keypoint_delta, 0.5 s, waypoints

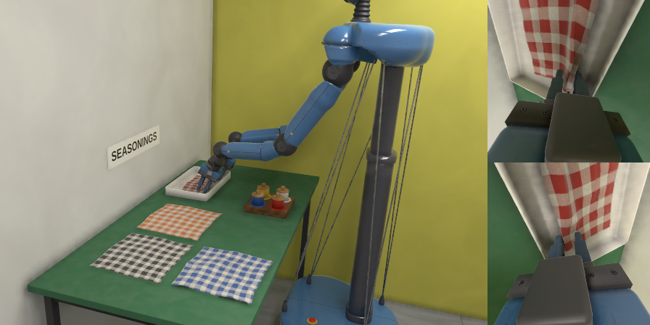R -102 782 2137, -39 91 12, -87 -41 28, 24. L -163 782 1947, -39 91 13, 87 41 -28, 24. Base. Camera 1614, 1 31 95, 100 -4 0

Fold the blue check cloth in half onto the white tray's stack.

R515467495504503498496499500 L517468496503501498495497500 B500500500
